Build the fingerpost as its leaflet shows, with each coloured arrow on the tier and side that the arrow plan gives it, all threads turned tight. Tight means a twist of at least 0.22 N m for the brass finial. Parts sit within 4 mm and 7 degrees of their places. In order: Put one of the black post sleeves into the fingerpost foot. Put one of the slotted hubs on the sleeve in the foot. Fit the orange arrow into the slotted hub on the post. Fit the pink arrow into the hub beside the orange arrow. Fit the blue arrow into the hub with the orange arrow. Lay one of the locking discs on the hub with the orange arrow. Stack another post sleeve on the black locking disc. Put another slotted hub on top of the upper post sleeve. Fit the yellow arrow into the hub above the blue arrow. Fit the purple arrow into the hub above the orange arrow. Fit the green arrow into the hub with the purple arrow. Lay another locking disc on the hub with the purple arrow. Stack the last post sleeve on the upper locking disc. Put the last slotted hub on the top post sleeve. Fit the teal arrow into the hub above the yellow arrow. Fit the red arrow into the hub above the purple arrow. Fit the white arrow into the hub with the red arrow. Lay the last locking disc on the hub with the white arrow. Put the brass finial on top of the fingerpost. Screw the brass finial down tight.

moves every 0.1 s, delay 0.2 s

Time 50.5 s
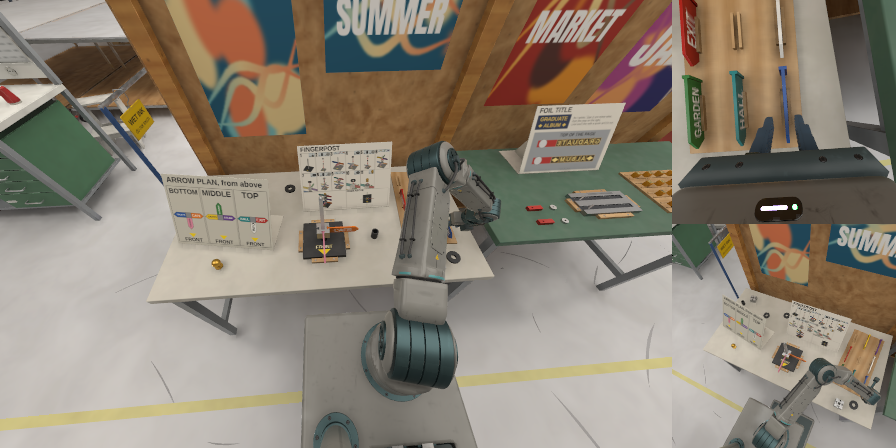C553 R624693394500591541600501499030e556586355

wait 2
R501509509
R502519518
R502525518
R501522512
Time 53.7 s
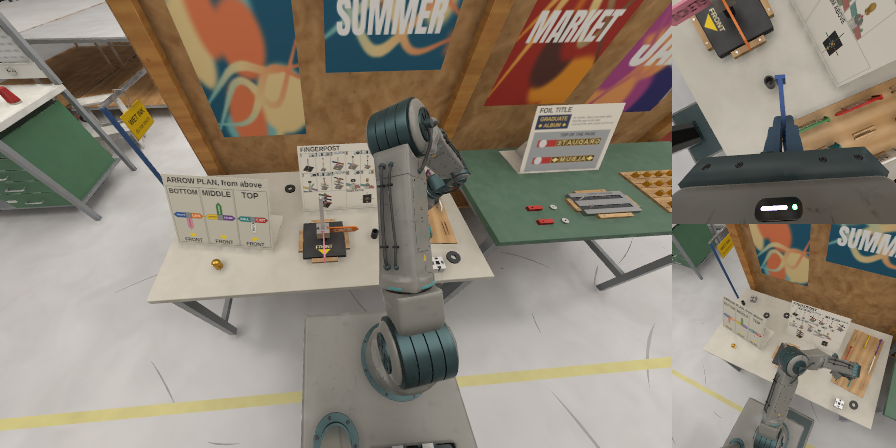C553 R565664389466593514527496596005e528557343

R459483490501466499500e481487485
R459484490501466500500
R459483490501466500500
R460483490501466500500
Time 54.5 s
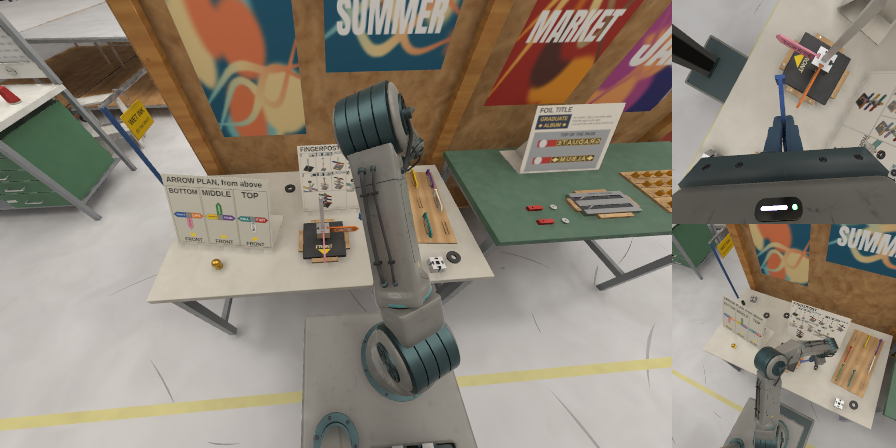C553 R533650381469594484439493579005e513546329

hold
R500500500
hold
B501500500
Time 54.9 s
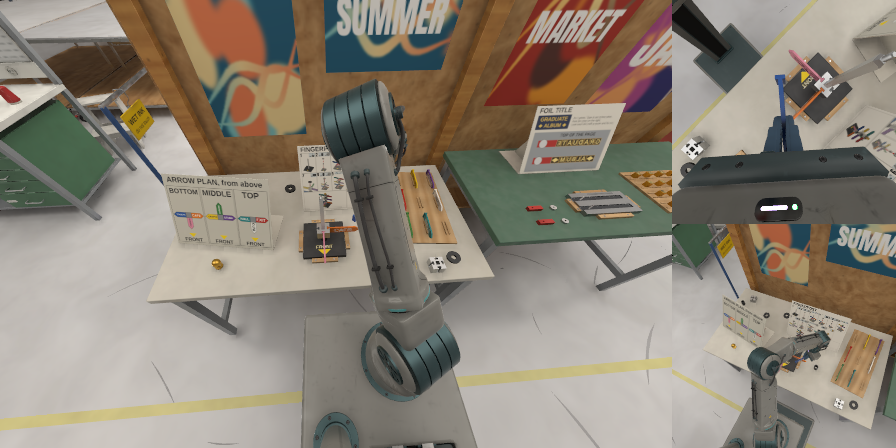C553 R524647379475594477420493559005e509545326

B508500500
B522500500
B537500500
B550500500
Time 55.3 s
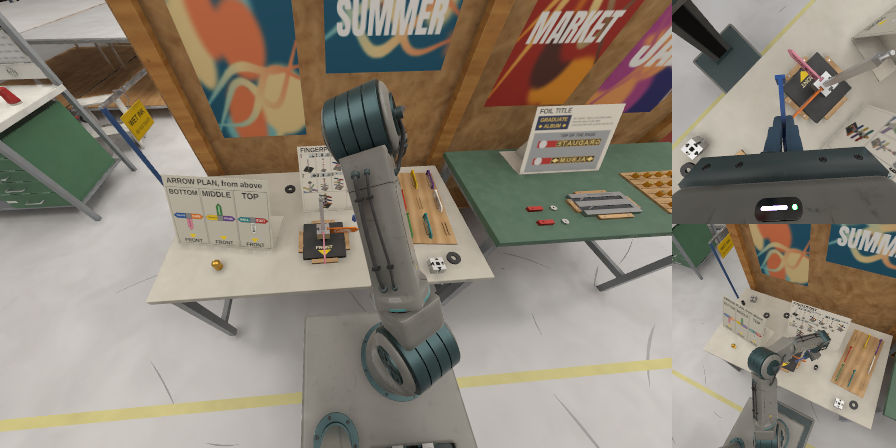C553 R524646380474594477420493560005e509544326

B557500500
B560500501
B559500501
B553500501
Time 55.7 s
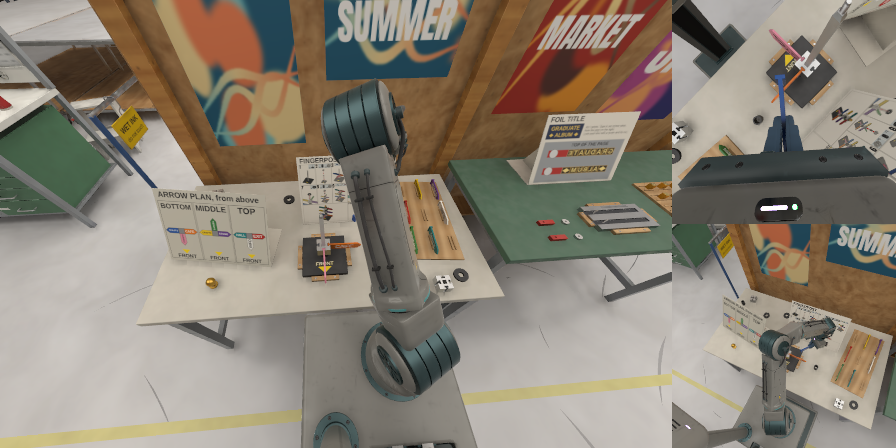C553 R524647379474594477420493560005e509544323

B542500500
B527500500
B511500500
hold
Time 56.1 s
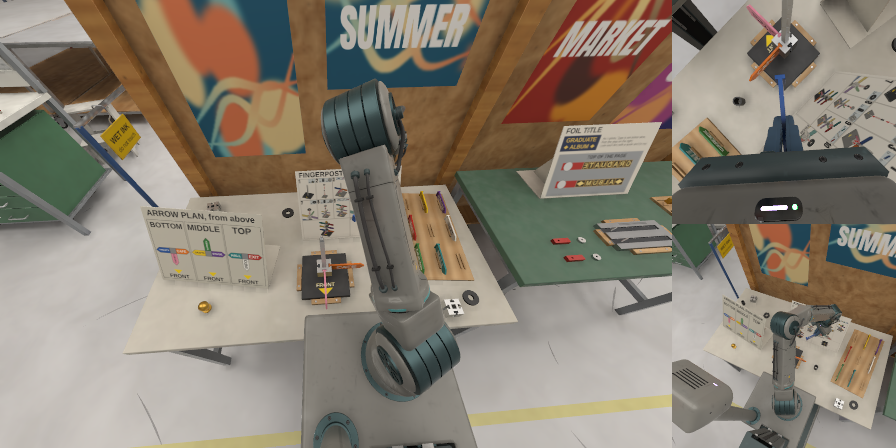C553 R524647379474594477420493560005e509545324

hold
R486493497501488500500 B501500500
R471488494501475500500
R462484490501468500500
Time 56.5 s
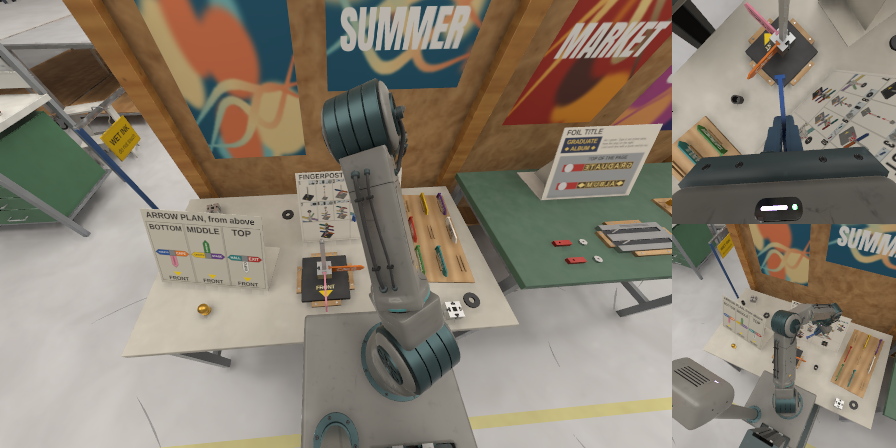C553 R524647379475594477420493559005e508544326

R461485489500467501500
R462486489500466502500
R461489489501466501500
R460490487501467501500e485496484
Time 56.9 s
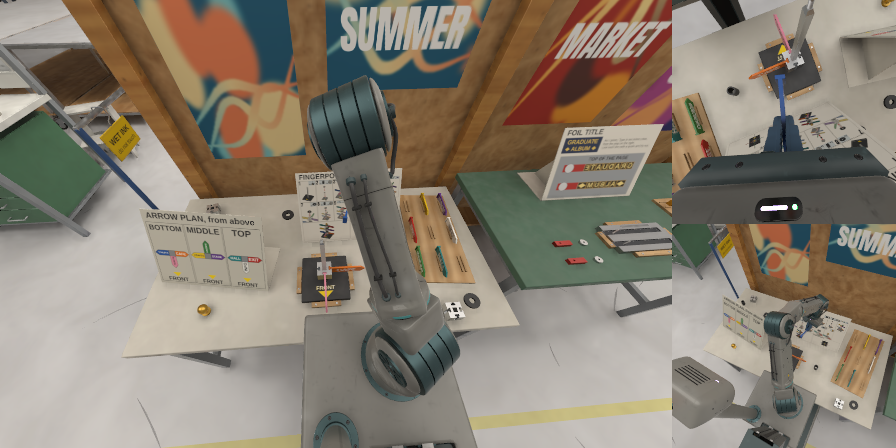C553 R509640376487594469402492517005e504541320

R461492486501467502500e484498485
R461496485500467502500
R462499484500467501500
R463504481500466501500
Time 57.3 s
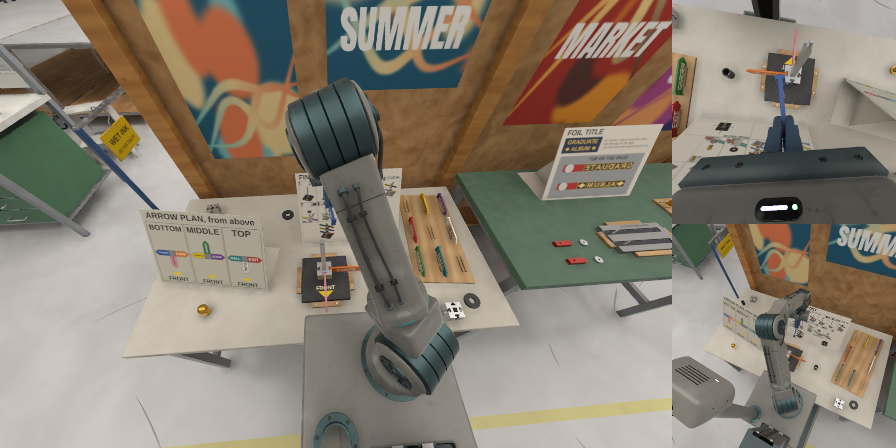C553 R494637371499594467404490474005e499540313

R465509479500466502500
R469516478500467502500
R473522477500467502500
R478527477500467502500
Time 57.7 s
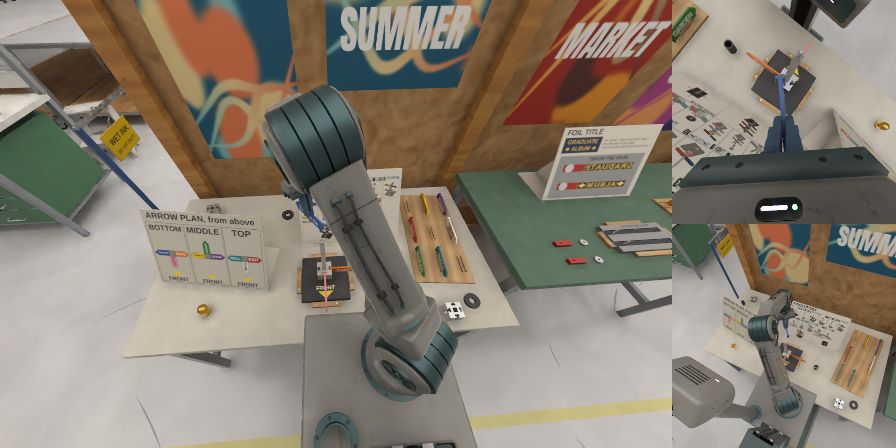C553 R479638363513595470428489432005e493539308

R483532476500467502500
R486538474499467502500e483507492
R486543471499469501500
R487548469500474501500
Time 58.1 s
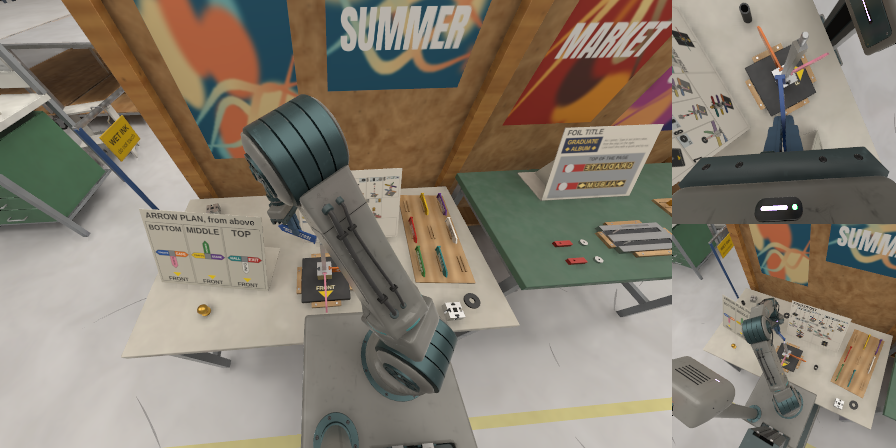C553 R468651352524595481474487404005e488541305

R492549469500481501500
R505541477500490501500
R516530487500496500500
R514516495
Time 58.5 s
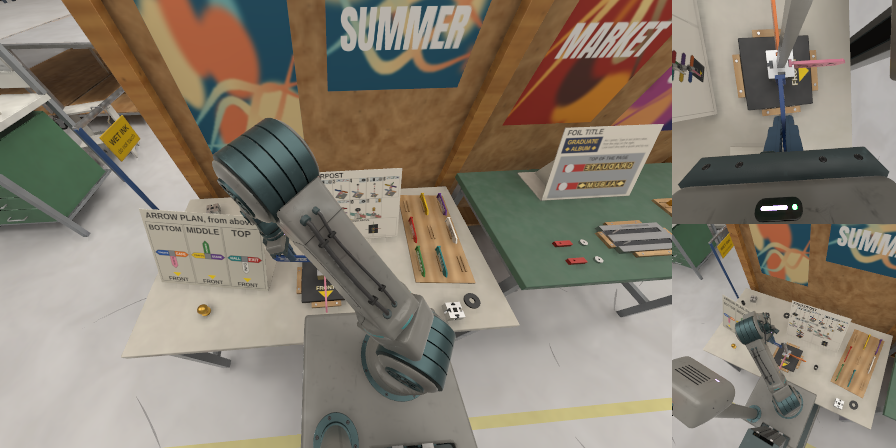C553 R464671340528595489508486401005e479546303

R506505499
hold
hold
hold
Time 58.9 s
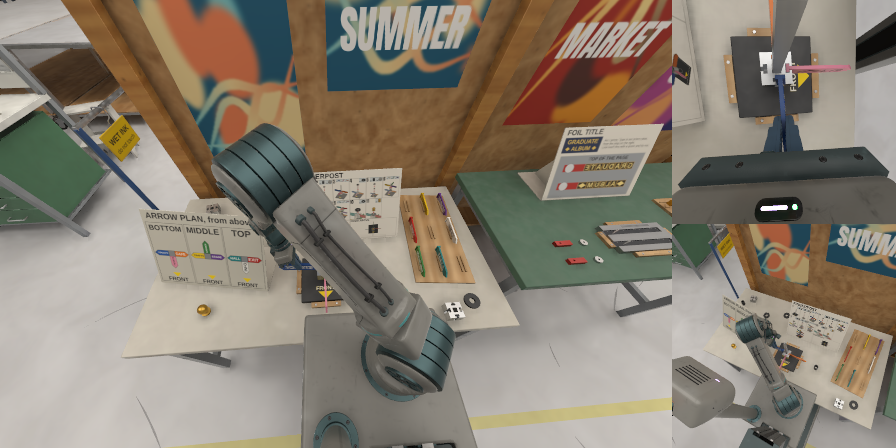C553 R468677338528595489510486401005e477548304

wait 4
R501502501
R502505502
R503506502
R502504501
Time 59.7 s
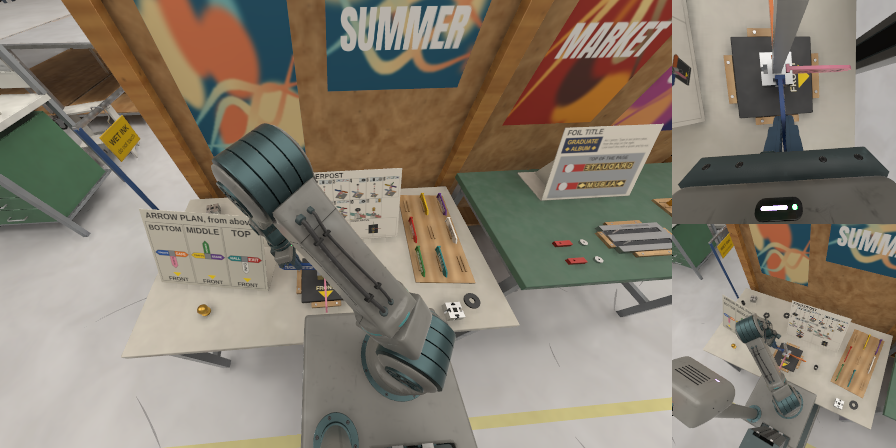C553 R468678338529595489509486401005e477548304

R502503500
R501503500
R502502502
R502501503
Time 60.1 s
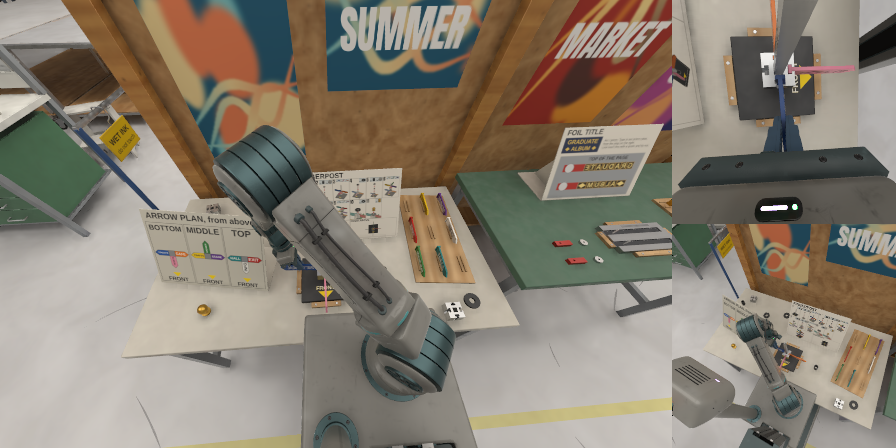C553 R469680339528595489509486401005e477549306

R502502504
hold
R499502500501499500500
R499503499502499499500
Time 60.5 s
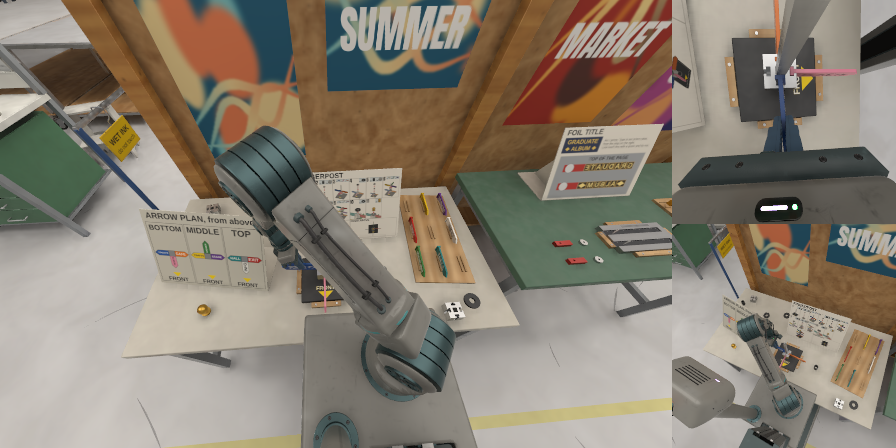C553 R469680340529595489509486401005e477550306

R499505498504500498500
R499506498505501498500
R500503499503501498500
hold
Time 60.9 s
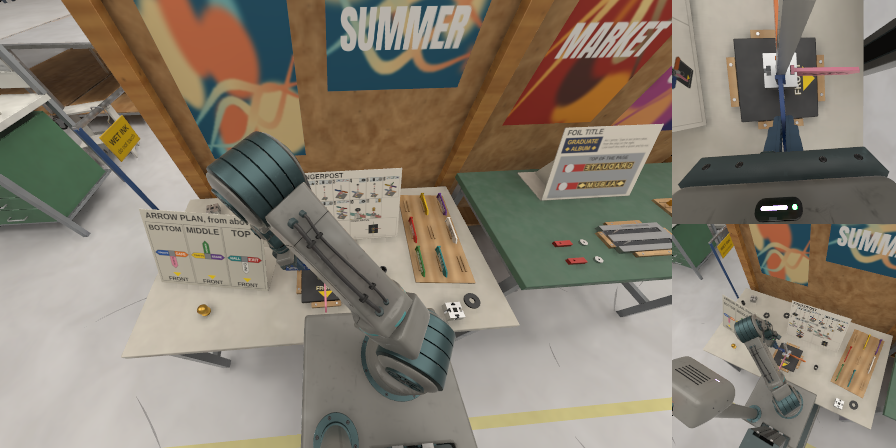C553 R469681339531595493509489401005e475551305

hold
R499504499504500497500
R499508498507500494500
R498510498507500493500
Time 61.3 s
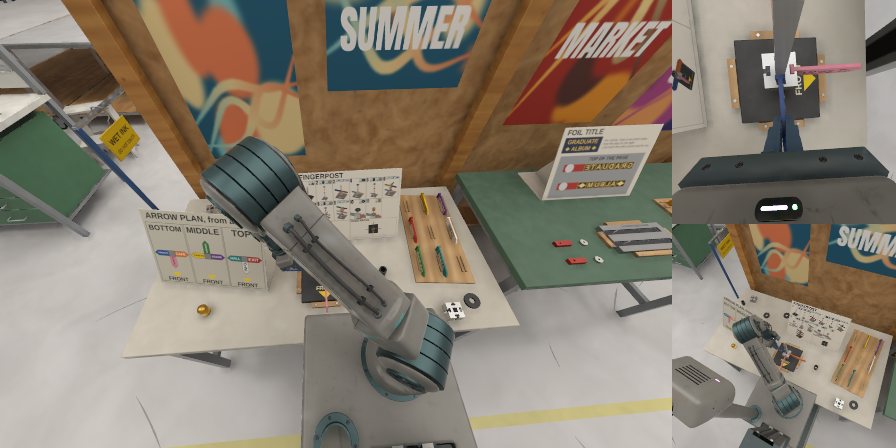C553 R469682339533594494508491401005e473552303

R500510499505501495500
R500511500
R500511500
R500510499500500500500
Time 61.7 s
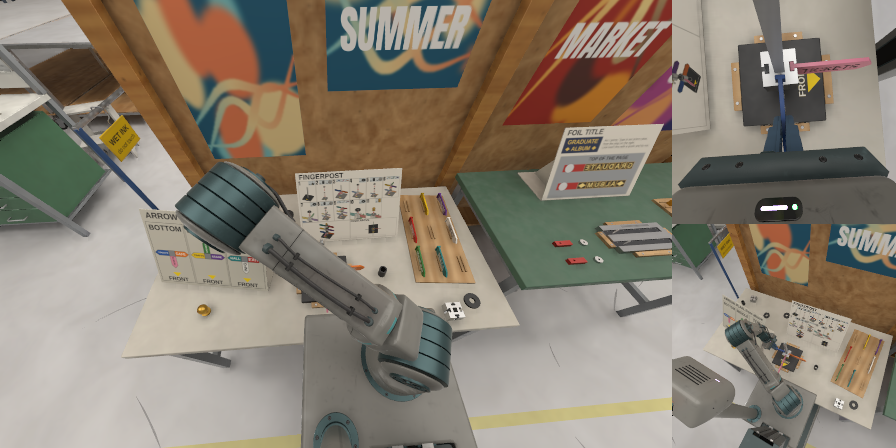C553 R469686338541591503507500400005e466557298

R500507499
hold
R500501500
hold
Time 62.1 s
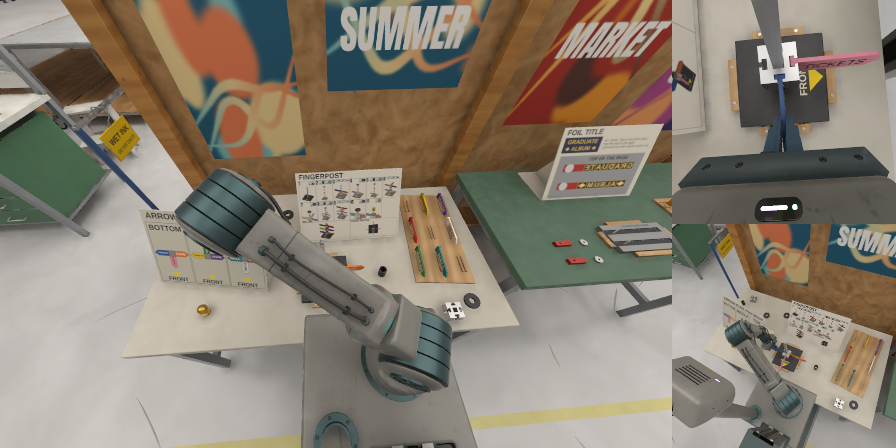C553 R469690338541591503508500400005e463560298

hold
R500501500500500500525
hold
hold
hold
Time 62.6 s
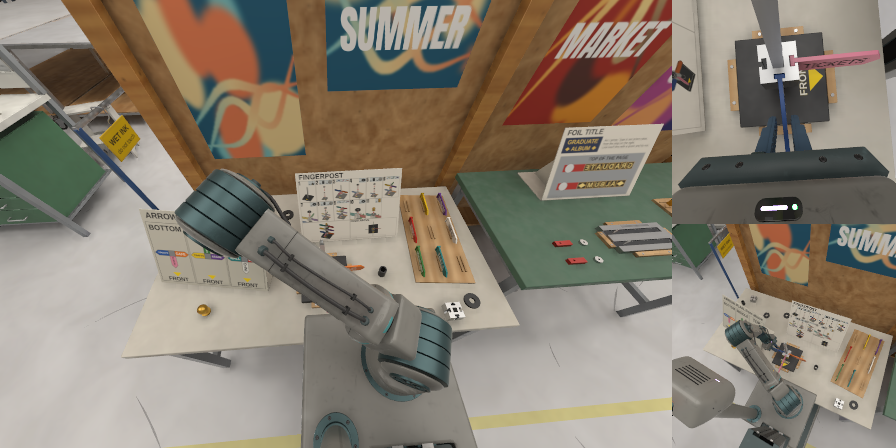C553 R468690338541591503508500400030e463560298

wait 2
R494480501e506488492
R489461505500499500503e513477487
R489450519500492500500e519474490
R494452534500485498504
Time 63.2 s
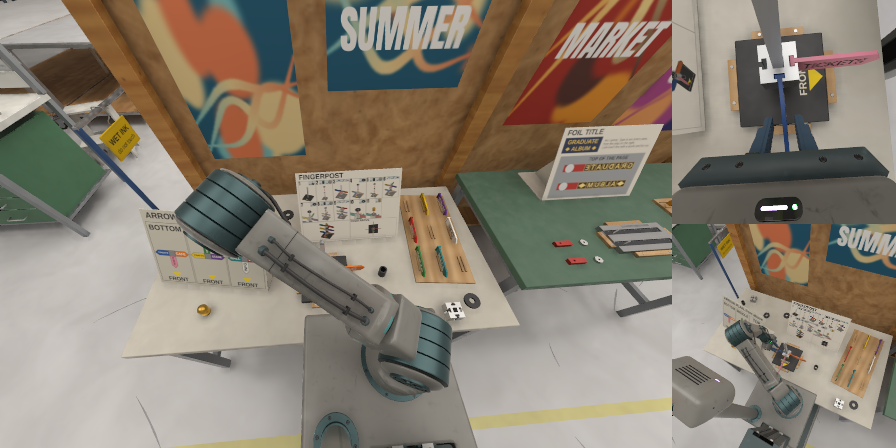C553 R468688338541591503507500400030e464559297

R499457544501476497500
R502463546501469496504
R504467545502466496500
R503470545503465496504
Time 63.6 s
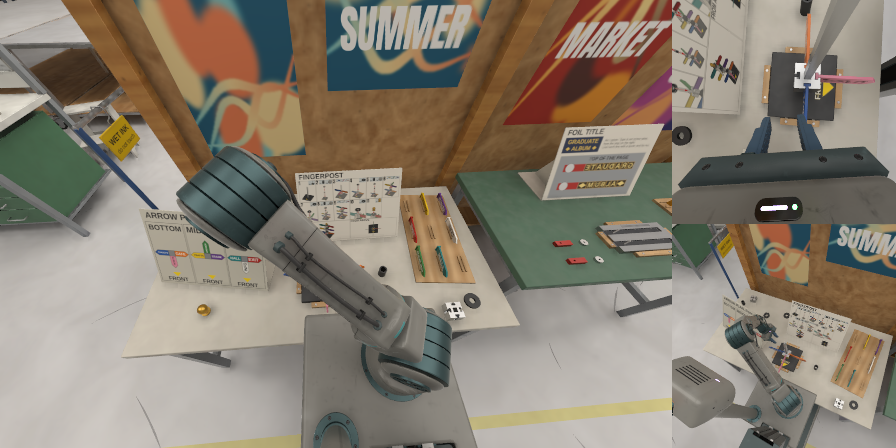C553 R465668351541590512528500404037e472549295

R502471545504465496500
R500471545504465497505
R496474546504465498500
R491478547504466498504e515493509
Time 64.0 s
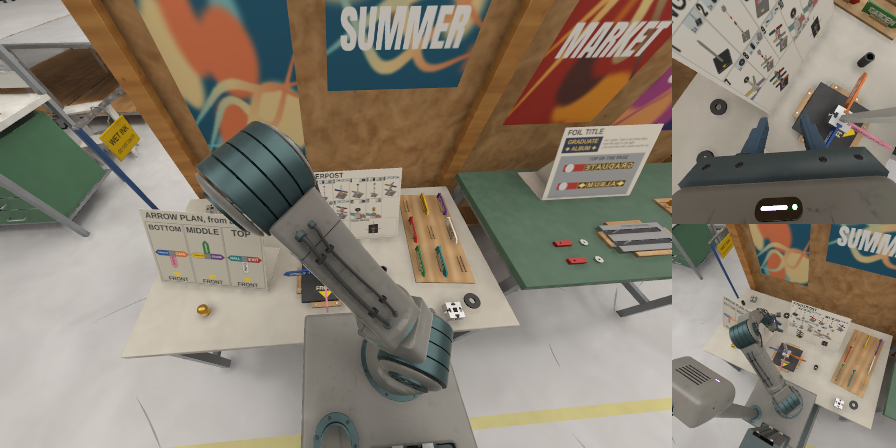C553 R466654370535587534571500429045e480543296

R481487546505466498500
R472497543505465499504
R464509535505465500500
R460519528505465501504
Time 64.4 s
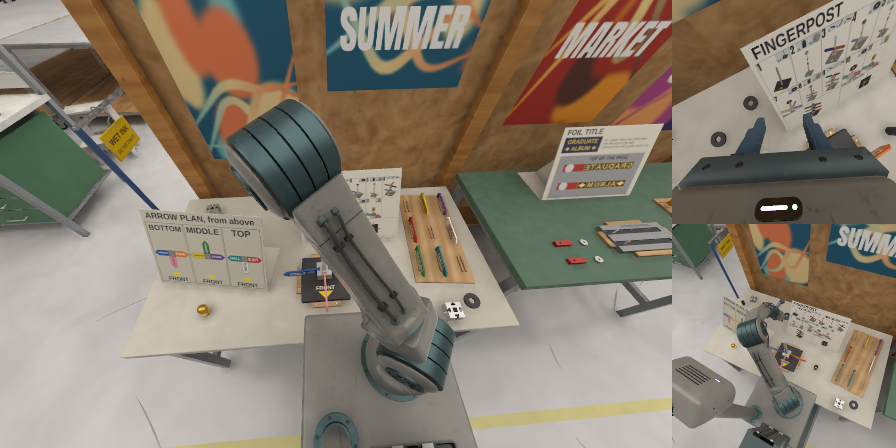C553 R462645389516584552596499472054e486540300

R456526518504465502500
R456530511504465502504
R457533505504465503500
R457535501504465504505
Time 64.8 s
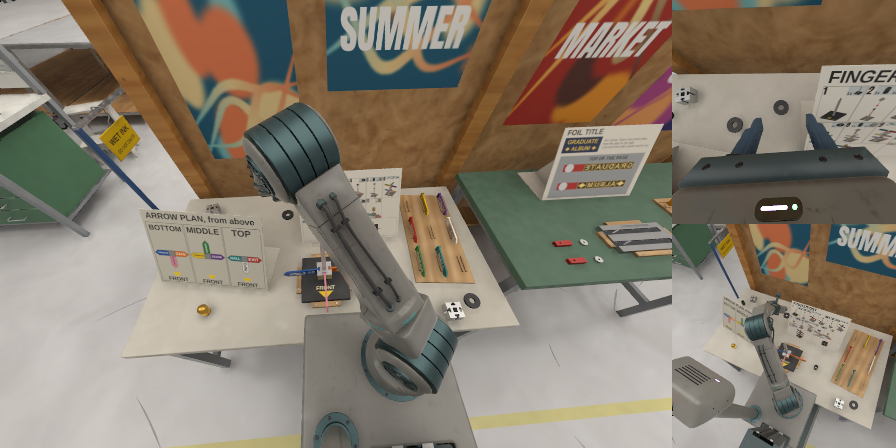C553 R447651401488580559598499522062e486546311

R458535499503465504500
R459535499503465504504e502534537
R459535498502465505500e505540540
R458537497502466505503e501547537
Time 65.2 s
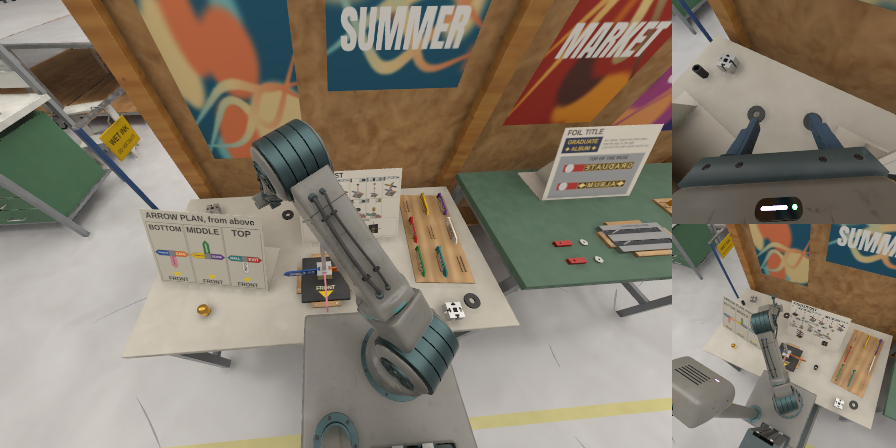C553 R431663403461576551579499561071e483557322

R457542497501469505500
R459547497500475504500
R470548497500484503500
R483542497
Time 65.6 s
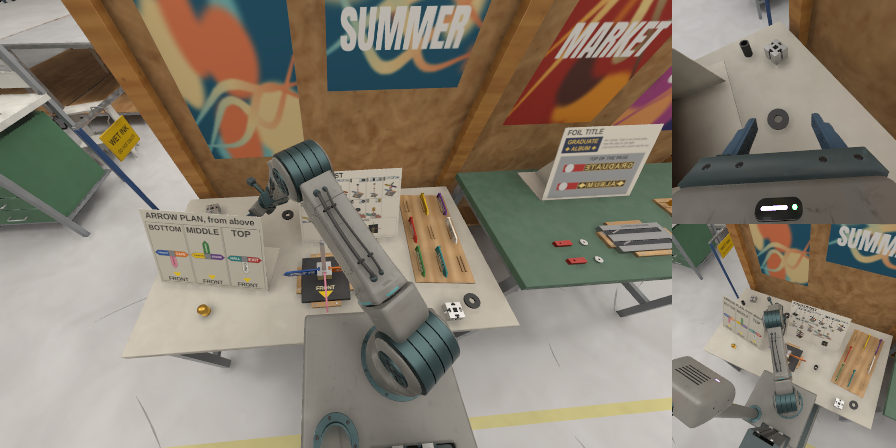C553 R411680403435571525535499594078e483576337

R493525499
R497510499499500501500
hold
hold
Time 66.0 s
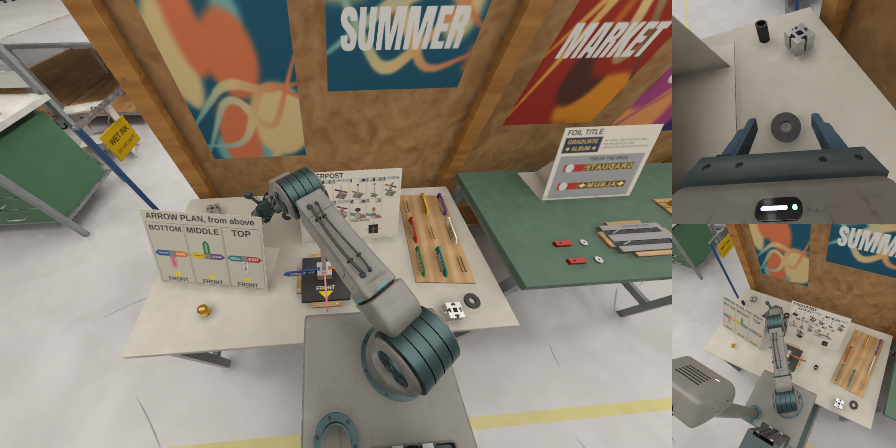C553 R403696402430570516521499598078e479594341

hold
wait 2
R497511501
R495521502
R495525501
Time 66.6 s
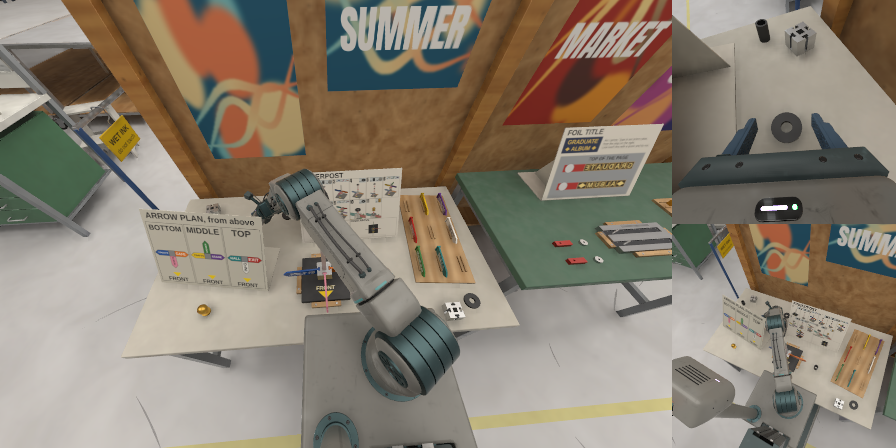C553 R403697402430570515521500598078e479594342

R496519501
R498511501
hold
R500500500
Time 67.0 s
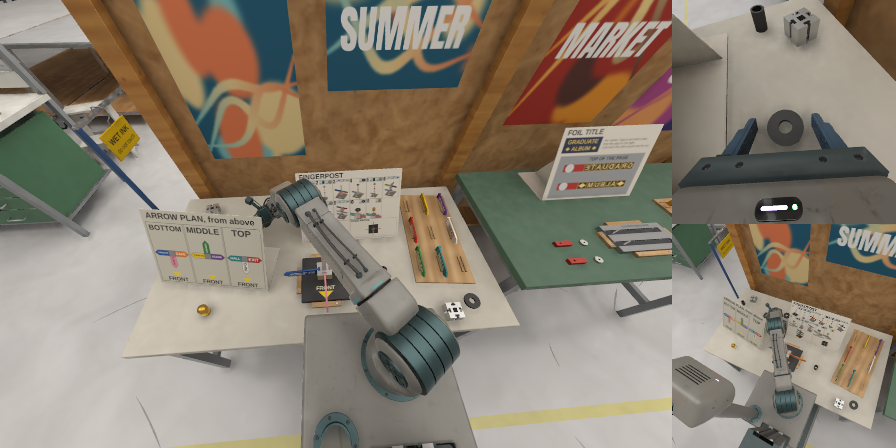C553 R401705403430570515521500598078e478603342

R500500499500500500460
R500500500500500500460
R500500500500500500460
R501500500500500500490
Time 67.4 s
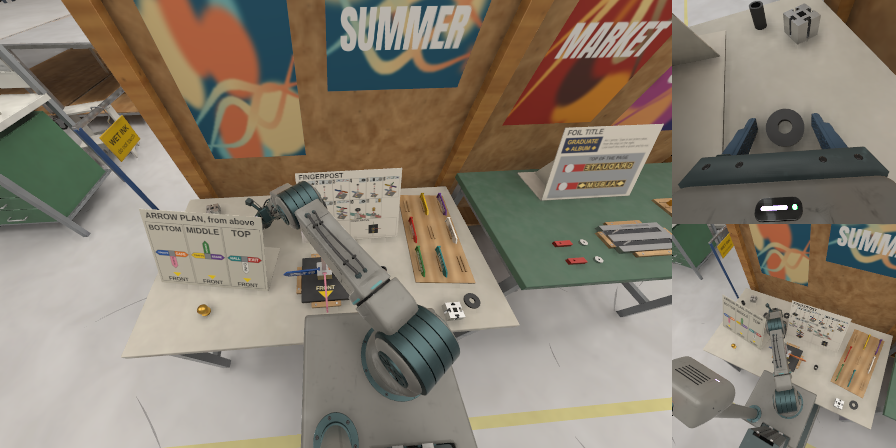C553 R400706403430570515521500598076e477605342

R500500500500500500490
R500500500500500500490
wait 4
R501480500
R502458501
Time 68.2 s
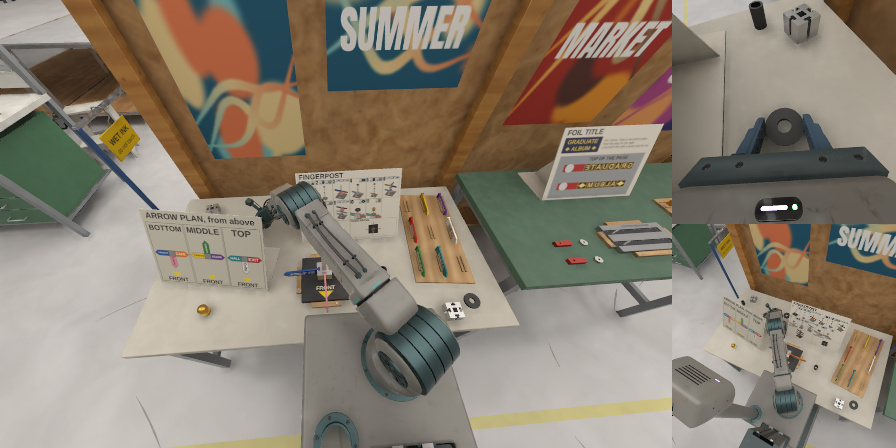C553 R400706403430570515521500598053e477605342

R507442506
R514441510
R521441516
R525441518
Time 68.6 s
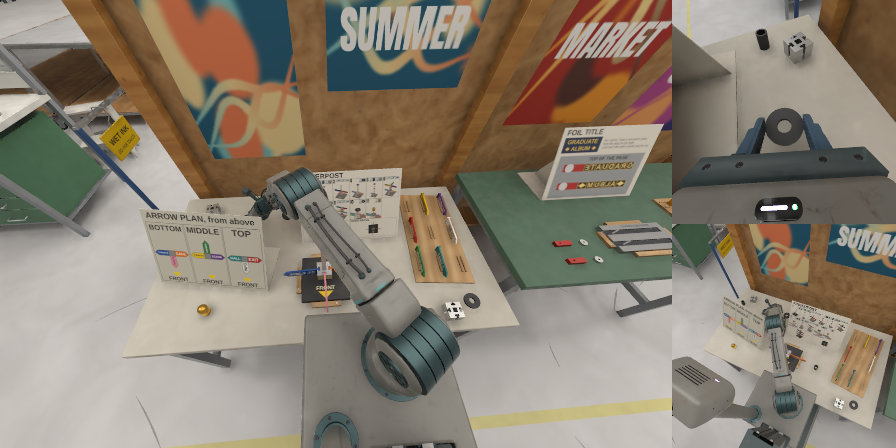C553 R402689404430569516521500598053e478593341

R529443518500501500500
R530446516500504500500
R529454512500515500500
R528464507500527500500
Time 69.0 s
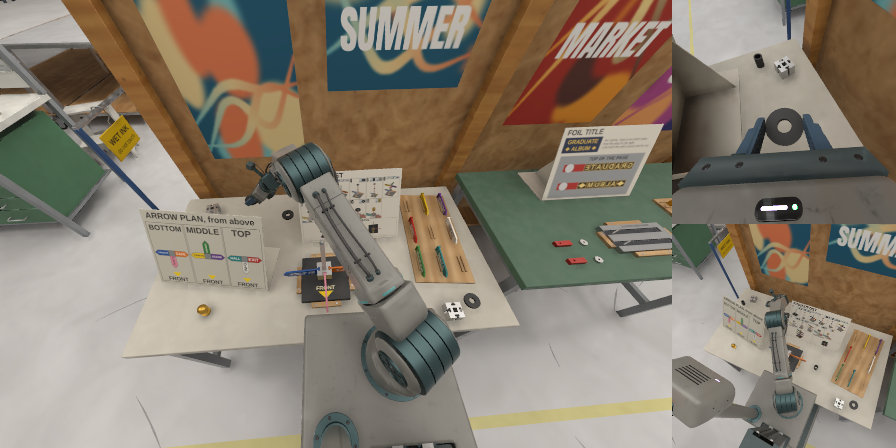C553 R413665411430569516523500597053e484576338

R524475501500533499500
R521482499500535499500
R520486498500535499500
R521489496500535499500
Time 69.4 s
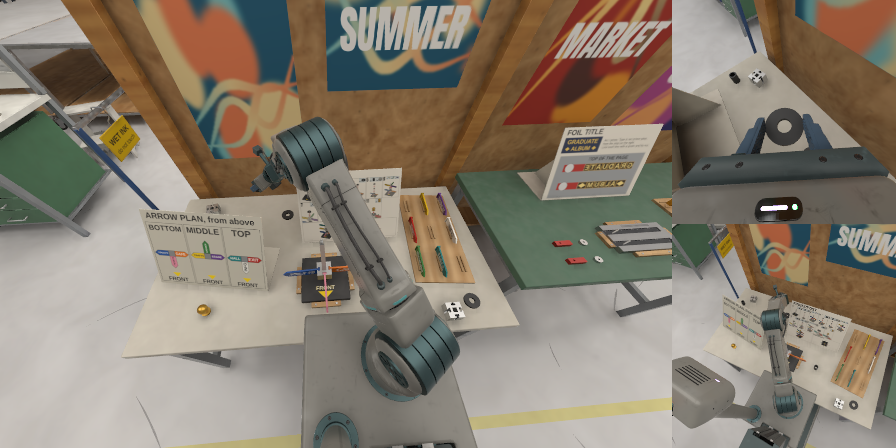C553 R424651414441569541557500582053e489558329

R523490493500536499500
R522490491500536499500
R522490490501536499500
R523491490501536499500
